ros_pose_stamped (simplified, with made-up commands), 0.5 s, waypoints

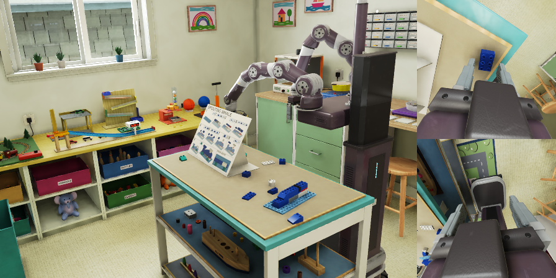R 349 -22 165, 0 0 -100, 0 -100 0, 94. L 567 291 58, 0 0 -100, 28 -96 0, 49. Base. Camera -1186 1510 731, 82 -49 -31, -53 -85 -5
right_pose: {position: {x: 0.3491, y: -0.0215, z: 0.1649}, orientation: {x: -1.000, y: 0.000, z: 0.000, w: 0.000}}
right_gripper: {position: 0.0940}
left_pose: {position: {x: 0.5672, y: 0.2905, z: 0.0580}, orientation: {x: -0.990, y: -0.144, z: -0.001, w: 0.000}}
left_gripper: {position: 0.0485}
base: {forward: 0.0000, left: 0.0000, turn_left: 0.000}

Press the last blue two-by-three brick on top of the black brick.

right_pose: {position: {x: 0.3485, y: -0.0216, z: 0.1652}, orientation: {x: -1.000, y: 0.000, z: -0.001, w: 0.000}}
left_pose: {position: {x: 0.5655, y: 0.2916, z: 0.0400}, orientation: {x: -0.990, y: -0.144, z: -0.003, w: 0.003}}
